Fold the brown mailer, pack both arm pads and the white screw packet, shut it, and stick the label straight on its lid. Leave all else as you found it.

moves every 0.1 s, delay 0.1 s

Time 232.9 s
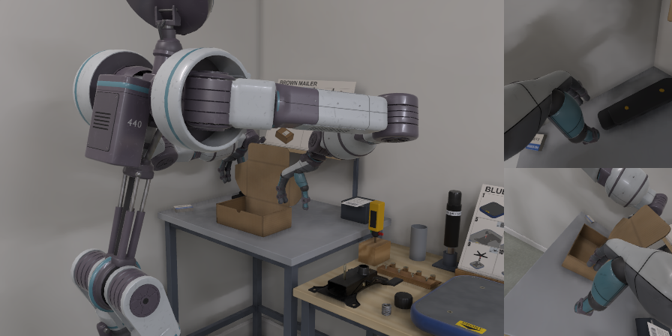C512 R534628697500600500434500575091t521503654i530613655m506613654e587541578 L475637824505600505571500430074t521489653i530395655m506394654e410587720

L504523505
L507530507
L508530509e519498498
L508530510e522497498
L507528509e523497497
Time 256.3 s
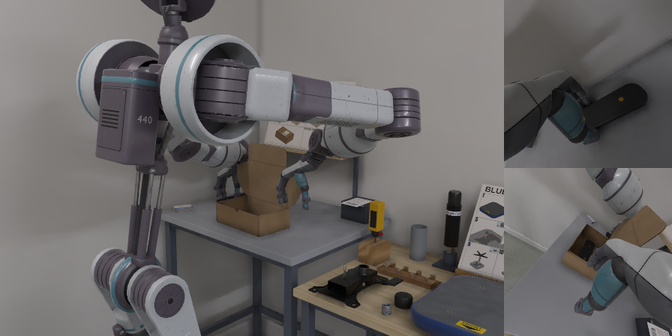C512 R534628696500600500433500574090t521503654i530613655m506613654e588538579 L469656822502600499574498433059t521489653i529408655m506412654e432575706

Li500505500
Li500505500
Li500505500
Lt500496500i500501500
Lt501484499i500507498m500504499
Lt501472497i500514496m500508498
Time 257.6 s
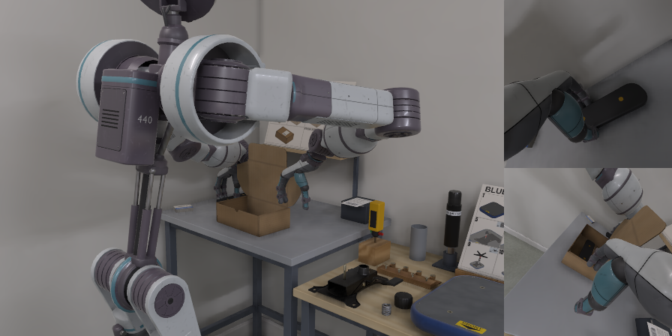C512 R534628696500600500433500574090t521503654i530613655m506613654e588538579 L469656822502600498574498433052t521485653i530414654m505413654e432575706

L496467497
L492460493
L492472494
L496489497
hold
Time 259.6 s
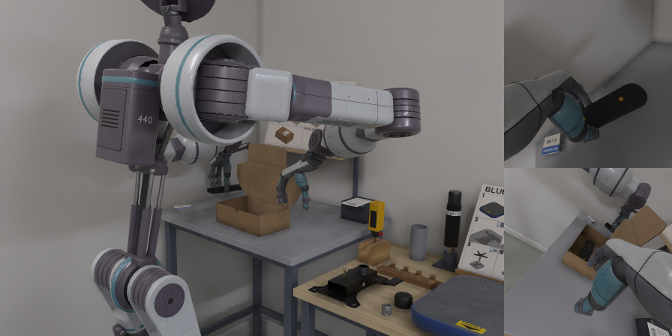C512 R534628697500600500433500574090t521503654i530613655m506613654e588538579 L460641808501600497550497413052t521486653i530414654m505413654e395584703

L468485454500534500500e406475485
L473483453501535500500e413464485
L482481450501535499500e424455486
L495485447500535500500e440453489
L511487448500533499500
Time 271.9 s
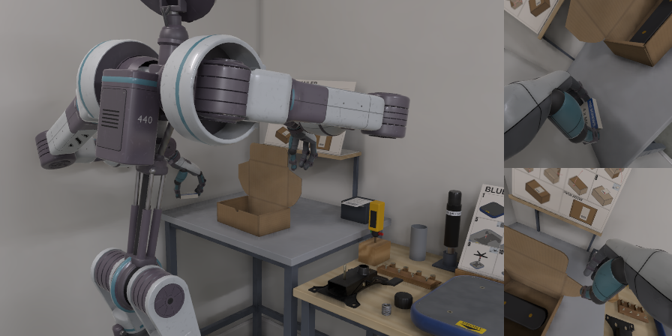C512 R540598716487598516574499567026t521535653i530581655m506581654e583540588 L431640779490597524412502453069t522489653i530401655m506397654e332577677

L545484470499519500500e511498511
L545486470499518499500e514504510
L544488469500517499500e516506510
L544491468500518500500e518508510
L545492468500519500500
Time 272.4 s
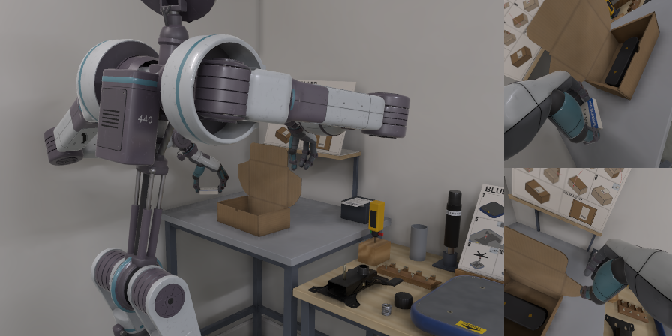C512 R540599716487598516574499567026t521535653i530581655m506581654e583540587 L455632764498596527401502485069t522489653i530401655m506397654e337576683

L545494468500520500500
L545498467499522500500
L545499468499525500500
L545500468499527500500
L545501468499528499500
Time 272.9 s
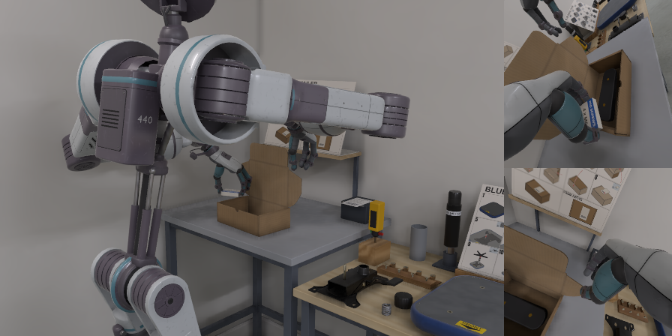C512 R540598716487598516574499567026t521535653i530581655m506581654e583540587 L478630747508596526403501524069t522489653i530401655m506397654e351582689

L542503471499528499500
L527513482499518500500
L510524494
L499531499499501500500
L498530500t502471497i499520497
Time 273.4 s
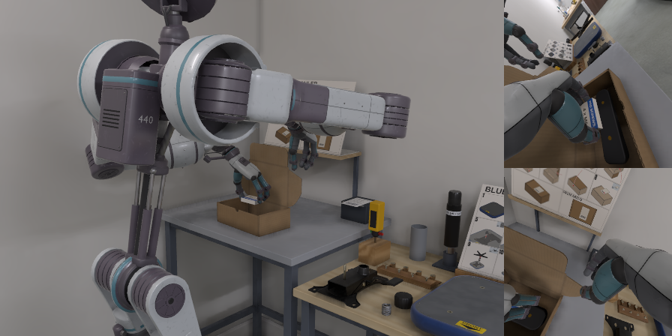C512 R540598716487598516574499567026t521535653i530581655m506581654e583540587 L495635735516597521418502557069t522489653i530401655m506397654e368590692

L499524500
L500517500
L500509500
hold
hold
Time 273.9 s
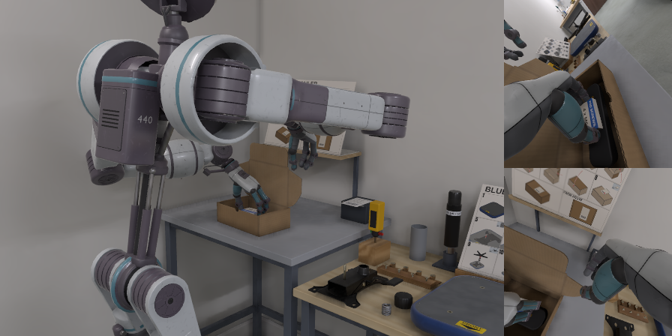C512 R540598716487598517574499567026t521535653i530581655m506581654e583540587 L495646735517597520418503557069t522489653i529401654m505398654e369594689

hold
hold
hold
Lt501485499i500510499m500505499
Lt499500500i500501500m500501500
Lt500501500i500499500m500499500
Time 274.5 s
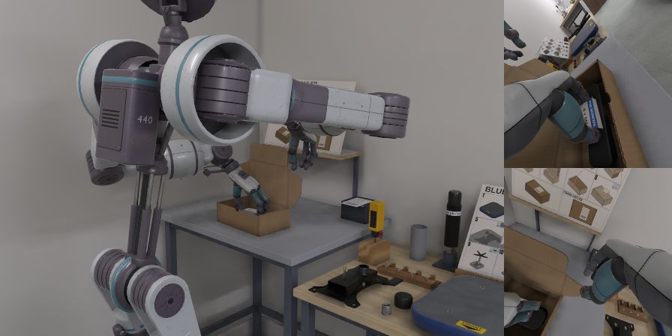C512 R540598716487598517574499567026t521535653i530581655m506581654e583540587 L495646735517597520418502557070t522490653i529401654m505398654e369594689

hold
Lt500499500i500499500m500499500
Lt500499500i500499500m500499500
Lt500504500i500495500m500495500
Lt500507500i500488500m500492500
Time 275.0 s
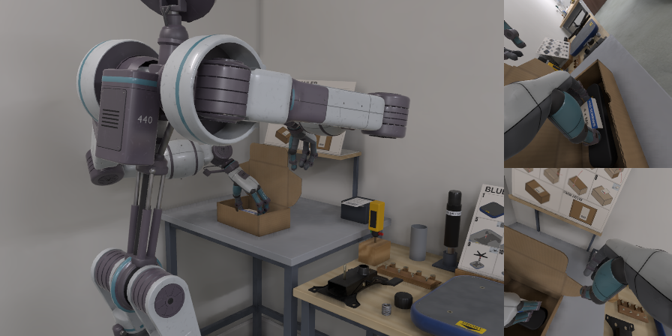C512 R540598716487598517574499567026t521535653i530581655m506581654e583540587 L495646735517597520418502557075t522492653i529398655m505396654e369594689

Li500488500
Lt499502500i500494500
Lt499498500
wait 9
L500493500
L500481500
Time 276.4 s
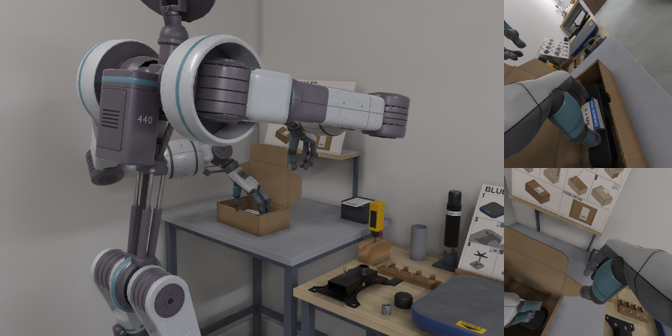C512 R540598716487598517574499567026t521535653i530581655m506581654e583540587 L495646735517597520418502557087t521496653i529388655m505388654e369594689

L500471501
L500468501
L496469502498496500500t500497500i500503500m500504500
L488470506495488500500t500493500i500507500m500507500
L481472511493483500500t500490500i500510500m500510500
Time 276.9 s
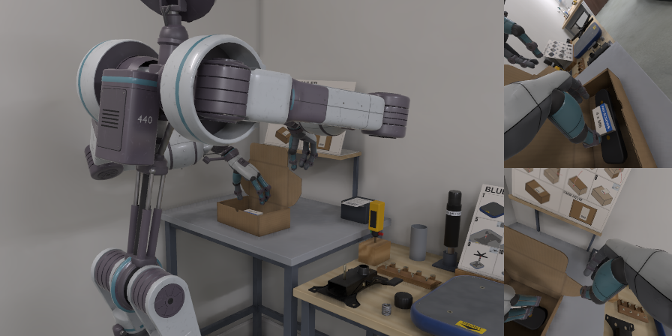C512 R540598716487598517574499567026t521535653i530581655m506581654e583540587 L494633735516597520417503555086t521496653i529388655m505389654e367589692

L479473515492481500500t500489500i500511500m500511500
L479474518492481500500t500489500i500511500m500511500
L480476520493481500500t500490500i500511500m500511500
L482477522493482500500t500491500i500511500m500511500
L482478524492481500500t500491500i500511500m500512500
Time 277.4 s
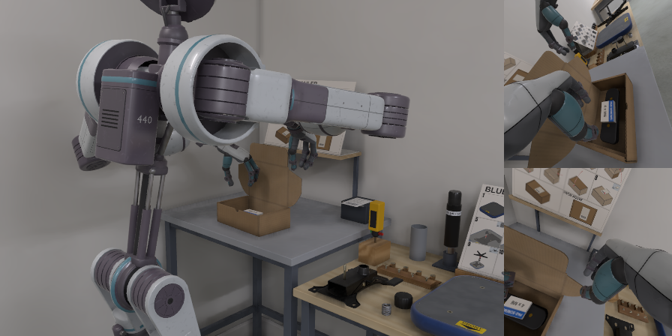C512 R540598716487598517574499567026t521535653i530581655m506581654e583540587 L484619743511599511403508524055t521481653i529404655m505405654e356581693

L484478526492481500500t500491500i500511500m500510500
L485479528493480500500t500490500i500505500m500505500
L488480530493480500500t500501500i500501500m501500500
L490481531493479500500t500494499i500506499m500503500
L494481532492479500500t500499500i500502500m500501500
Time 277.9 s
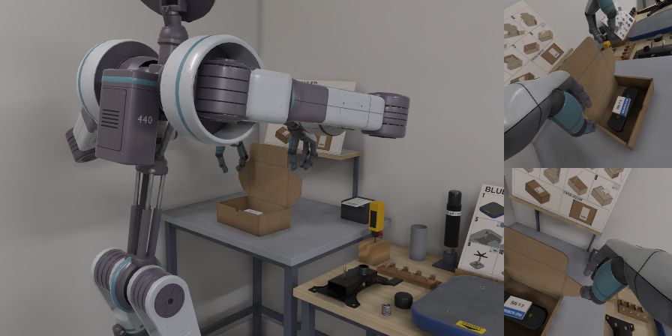C512 R540598716487598517574499567026t521535653i530581655m506581654e583540587 L475608756509600500401509487031t521469653i529416655m506417654e352575695

L498483533492478500500t500498500m500501500
L505486533492478500500t501491498i500505499m500503499
L512488533493479500500t500499500i500499500m500501500
L518491531493481500500t500497500i500502500
L525494527494482500500t499503501i501497501m500499501
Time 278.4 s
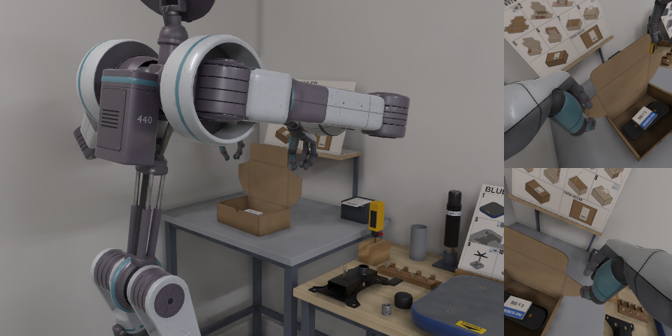C512 R540598716487598516574499567026t521535653i530581655m506581654e583540587 L476599773511599489414504449021t522463652i529422654m506420654e360573700

L522497519496487500500
L512498508m500499500
L503500501i500499500
hold
hold
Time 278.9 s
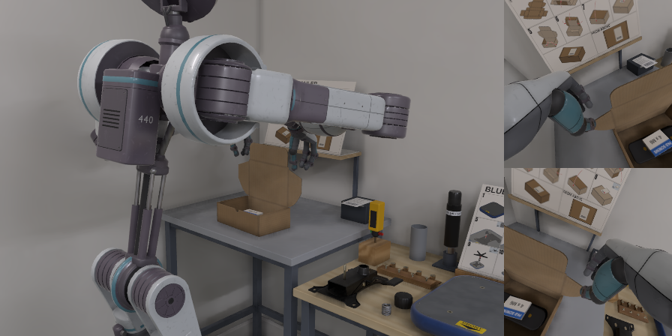C512 R540598716487598516574499567026t521535653i530581655m506581654e583540588 L484597781514598484425500434026t521465653i530419655m506419654e371574703

hold
hold
L501501500
L501500500500499500500
L500500500
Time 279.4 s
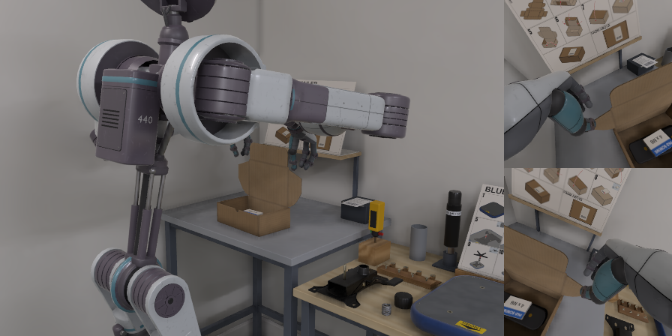C512 R540598716487598516574499567026t521535653i530581655m506581654e583540587 L484597781514598484424501435026t521466653i530419655m506419654e371575703

hold
hold
R499515502500502501500 L499515499500499500500
R498530503500504501500 L499530497
R496540505e492521507 L501540495499499500500
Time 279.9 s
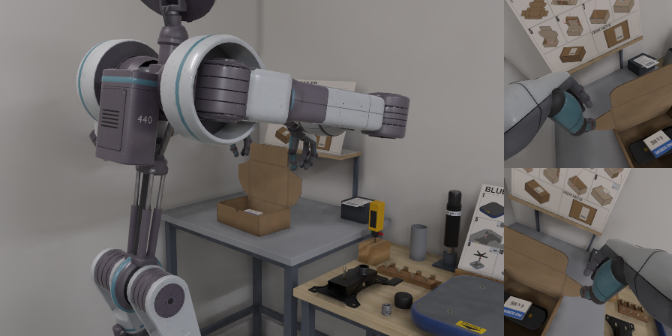C512 R540600716487598517575499566026t521535653i530581655m506581654e582541588 L484599781515598485425501433026t521466653i530419655m506419654e371575703

R496534507500501500500e492516507 L503535495500499500500
R497521505e494509504 L503522496
hold
L500499500
Rt500502500i500498500m500499500 Lt500498500i500502500m500502500
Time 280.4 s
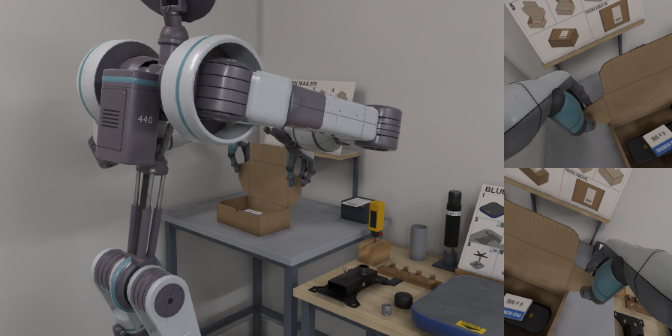C512 R538614718486598516577500564026t521535653i530581655m506581654e579549590 L484613779514598484426500433026t521466653i530419655m506419654e370580700

Rt500505500i500494500m500495500 L500502500t500495500i500506500m500505500
hold
Rt500504500i500494500m500495500 Lt500495500i500506500m500505500
Rt500504500i500494500m500495500 Lt500496500i500506500m500505500
Ri500494500m500495500 Lt500496500i500506500m500505500
